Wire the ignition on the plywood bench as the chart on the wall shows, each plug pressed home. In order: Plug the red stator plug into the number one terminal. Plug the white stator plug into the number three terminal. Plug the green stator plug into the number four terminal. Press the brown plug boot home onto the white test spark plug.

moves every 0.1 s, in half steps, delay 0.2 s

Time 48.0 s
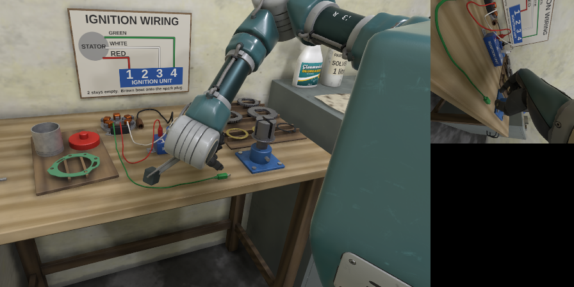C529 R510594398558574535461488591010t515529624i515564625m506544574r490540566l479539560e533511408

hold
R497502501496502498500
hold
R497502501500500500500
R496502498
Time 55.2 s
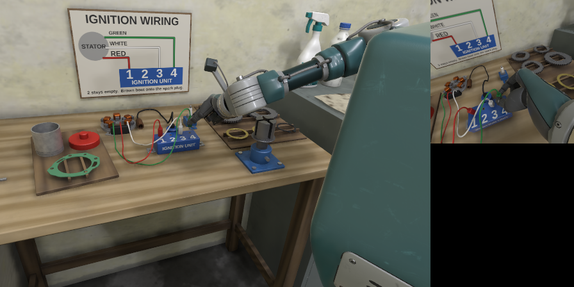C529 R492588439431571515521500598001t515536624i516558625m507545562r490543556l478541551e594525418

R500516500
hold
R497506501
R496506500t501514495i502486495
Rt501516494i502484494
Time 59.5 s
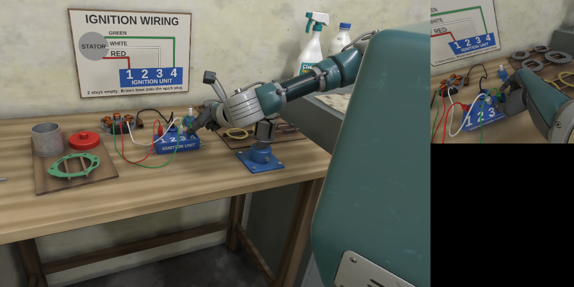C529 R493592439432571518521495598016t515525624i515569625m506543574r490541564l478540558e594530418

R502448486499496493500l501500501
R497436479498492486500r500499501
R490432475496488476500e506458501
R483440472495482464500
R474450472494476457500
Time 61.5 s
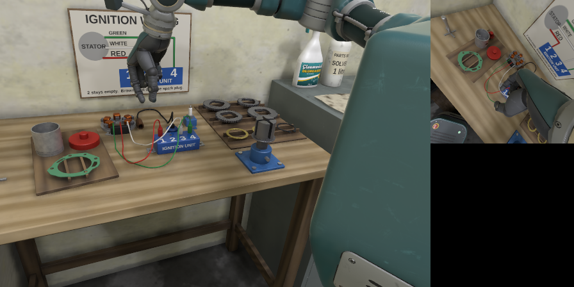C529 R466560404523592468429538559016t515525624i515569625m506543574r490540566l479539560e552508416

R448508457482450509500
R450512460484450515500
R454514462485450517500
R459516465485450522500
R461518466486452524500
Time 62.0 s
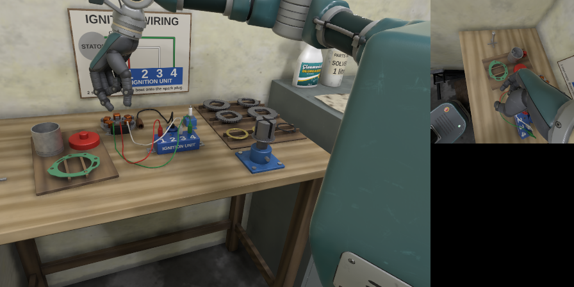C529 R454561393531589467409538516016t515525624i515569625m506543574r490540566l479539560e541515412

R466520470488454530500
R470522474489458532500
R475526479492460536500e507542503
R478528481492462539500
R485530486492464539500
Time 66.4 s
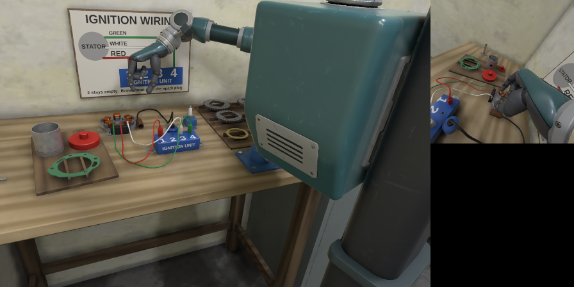C529 R454574457493594468409481464016t515525624i515569625m506543574r490540566l479539560e557539465

R487570523
R487582527
R487578527
R490560522
R492538512
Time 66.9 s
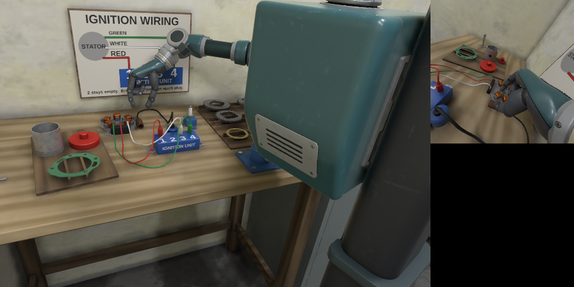C529 R451590463493594467409481464016t515525624i515569625m506543574r490540566l479539560e551547461

R497518505
R500506500
hold
hold
hold
hold
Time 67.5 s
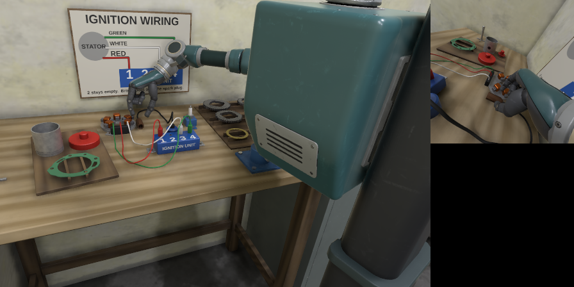C529 R450596465493594467409481464016t515525624i515569625m506543574r490540566l479539560e549549459

R501496494
R500494491
R500494491e499492502
hold
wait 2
R501508498
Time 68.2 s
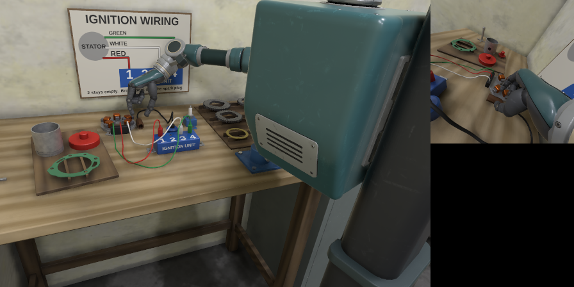C529 R450595464493594468409481464016t515525624i515569625m506543574r490540566l479539560e549548460

R500516500503498499500
R501526503
R501528503
R506526501
R509516500
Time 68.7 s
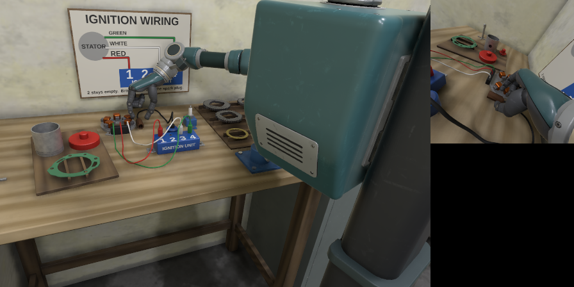C529 R450600465494595468409482463016t515525624i515569625m506543574r490540566l479539560e548550458

R514508502
R518502504
R520500505502498496500
R516502503503498493500i499498500
R508502502508500484500
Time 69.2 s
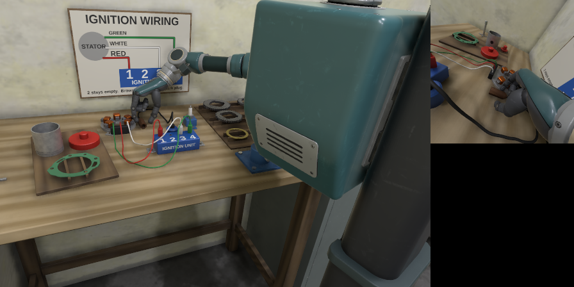C529 R454602466494595469409482463016t515526624i515570625m506543574r490540566l479539560e550551459

R501504498509500478500
R497504496509500478500t500497501i500499500
R497502496507500481500
R499502497
R500500496t499497501
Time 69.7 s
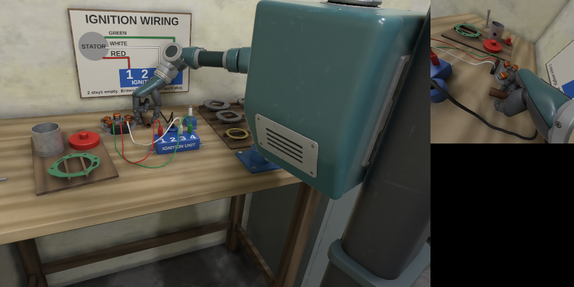C529 R455603467509596474407499462015t515526624i515569625m506543574r490540566l479539560e545546458

hold
hold
hold
R501500498504494502500
R501500498505486503500t500499500
R499500497505482503500
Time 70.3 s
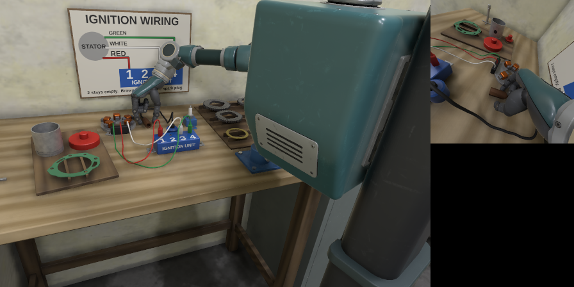C529 R455603467511596475408501462016t515525625i515569625m506543574r490540566l479539560e544546458

R498500499504482502500t499499499
hold
R499500497502496501500
Rt499500500
Rt500501500
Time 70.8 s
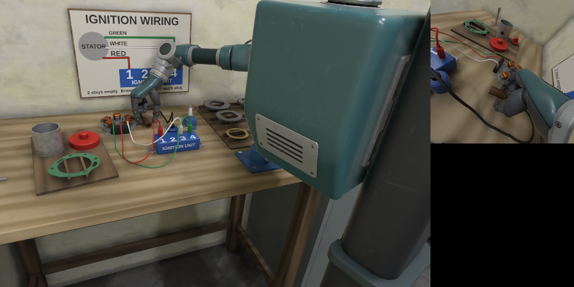C529 R455603468512597480413501451017t515524624i515568625m506543574r490540566l479539560e541545457

hold
Rt500504500i500495500
Rt500504500
Rt500504500
Rt500504500i500494500
hold
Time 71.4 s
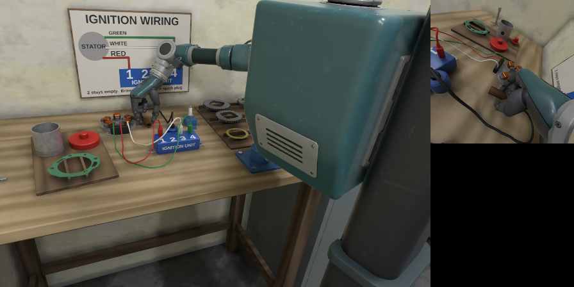C529 R454603467512597480413500451012t515528624i515565626m506543574r490540566l479539560e541545457

Rt500503500i500494500
Rt500504500i500498499
Rt501510497i502486496m500500499r500500499l500500499
Rt503522492i505475490m500500497r500500497l500500497
Rt504531486i507466483
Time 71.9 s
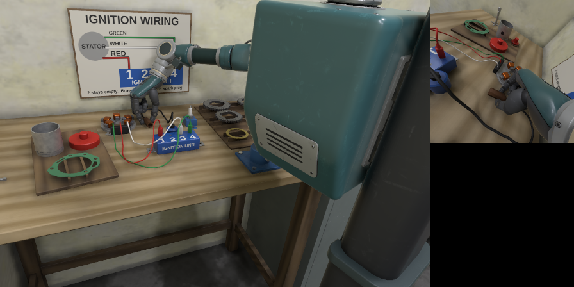C529 R454603467512597480413500451006t515531624i515562626m506543574r490540566l479539560e541545457

Rt503528488i505471486m500500497r500500497l501500497
Rt502523491i503476489m500500497r500500497l501501498
Rt502516495i503483494m500500497l501501498
Rt502513496i501485495m500500497r500500497l500500498
Rm501500497l500500498
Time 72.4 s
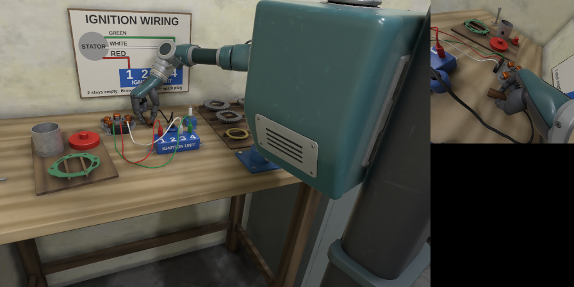C529 R455603468512597480413500451005t514532624i518560626m506543569r491540561l479540555e541545457

Rt503519494i501480492m501500497r499500497l500500498
R502496496505498503500t504522492i504477490m500500497r499501498l500500498
R504490497509496509500t503521492i504479491m500500497l500501498e523492513
R511478496516492517500t503518494i503483493m500501498r500501499
R518466495521488526500t502514495i502486495m500501498r500501499l500501499
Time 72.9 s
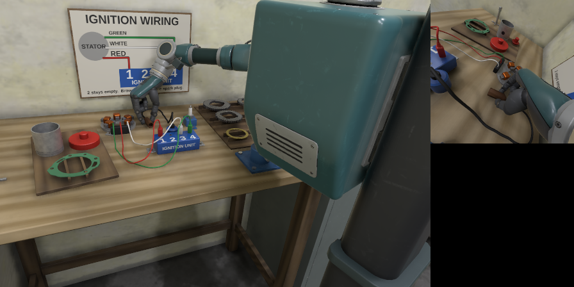C529 R455602468510598483413500450005t515531624i516560625m507544564r490541557l479540552e543545458

R527460495527486531500m500501499r500501499l500501499
R535458497529484536500r500501499
R542454496531484537500r500502499
R548456497531482537500t502516495i503484494
R555458497533482538500t501515496i502486495
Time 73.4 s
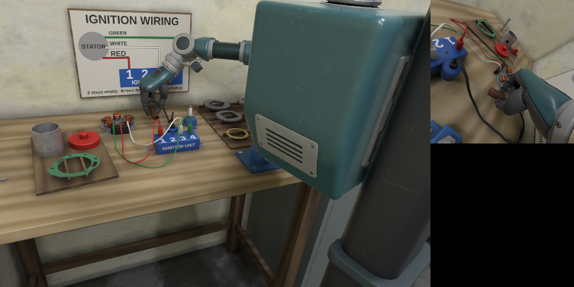C529 R461593468484598506422491439006t516531624i516560625m507545563r490542556l478542551e565544465

R558460499533482538500t501516495i503484494e606500502
R562464501533484538500t501520494i503481493
R562468501531482537500t502523492i504478491
R561474503531482537500t502519494i503481493
R556476503531482537500t502522492i504478491
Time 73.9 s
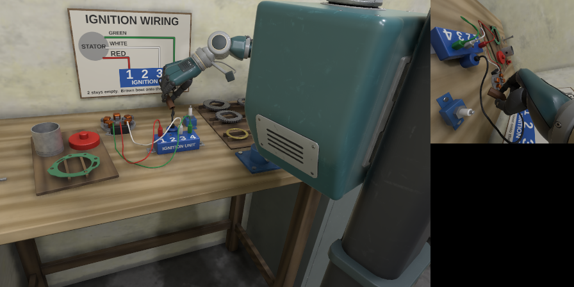C529 R474583469450582528436487424006t516532624i516560625m507545563r490543556l478542551e592545465

R552484503534484536500t503525490i505475489
R547490503534484536500t502522492i504478491
R541498502533482538500t503525490i505475488
R532502502531482537500t502522492i504477490
R521508501530484534500t503525490i505475489
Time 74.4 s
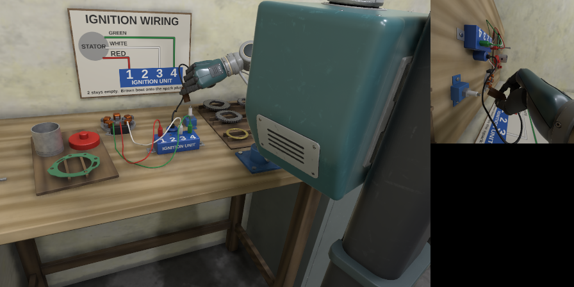C529 R486578471423552537452491413006t516532624i516560625m507545563r490543556l478542551e612550456

R513510502528486529500t503524491i502476490e517544470
R506510501521490521500t505515495i497484493m500501499e507538477
R503506499514494513500t505513496i502486495e502530481
R501504498
R501502498503498504500t501514496m500500501
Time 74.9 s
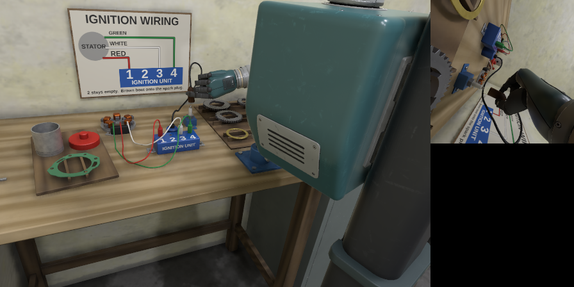C529 R490579472411526537462500407007t517531624i516560625m507546562r490543556l478542551e617560449

hold
hold
R499498497
R497500496t500517494i502484494
R496506498501500498500
R494514499500500496500e492512498
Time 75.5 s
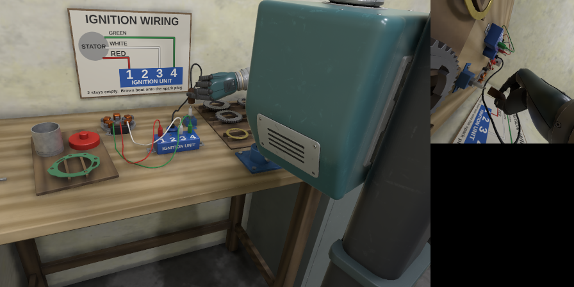C529 R490579472410524536463500407007t517531624i516560625m507546563r490543556l478542551e616561449

R496520500497500492500i503483494e490514497
R497522496496500489500e491508500
R501520494494500488500
R503518495494500488500
R504516495495502487500
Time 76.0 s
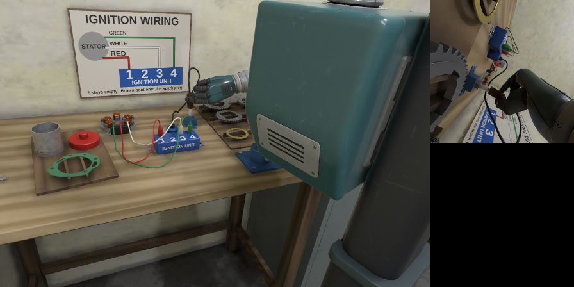C529 R489584472412531535463500407006t516532624i516560625m507546563r490543556l478542551e615563449

R504516497497500488500
R504518497496500489500t502518494i503481493
R501522498495500491500t503521492i504477490
R501522498t504525490i505473488
R501524498498500495500t505528488i506470485
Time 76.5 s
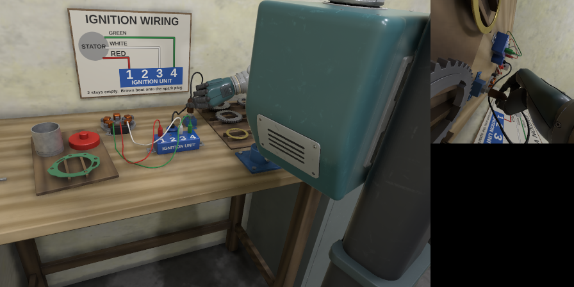C529 R489588472415539534463500407006t514532623i515561626m507546563r490543556l478542551e614561450

R501522498t507531486i507467483
R501520498t509534484i508464480
R501520498500500496500
Rt510534483
hold
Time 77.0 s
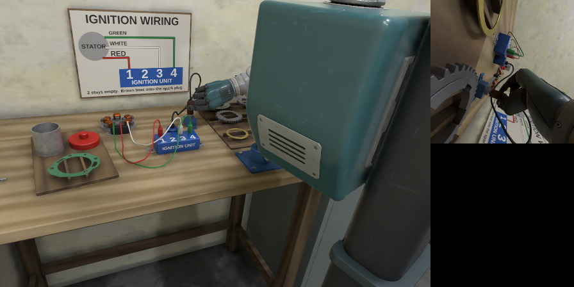C529 R489590472415541534463500407005t512533623i515561625m507546563r490543556l478542551e613562450

hold
R501502498
R499496497
R499494497
R499492497
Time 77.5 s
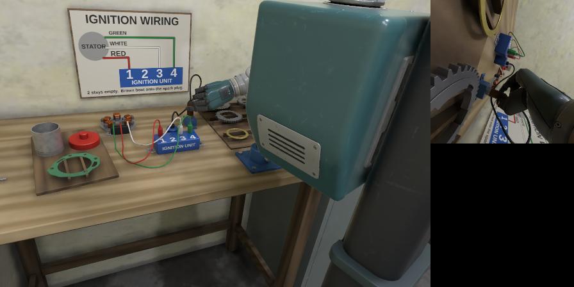C529 R489590472416542534463500407005t513533623i515561625m507546563r490543556l478542551e613561451

Rt508531486i507467483
Rt506524490i505474488m500500499
Rt506522491i505475489
Rt505526489i505472487
Rt505530487i506469485
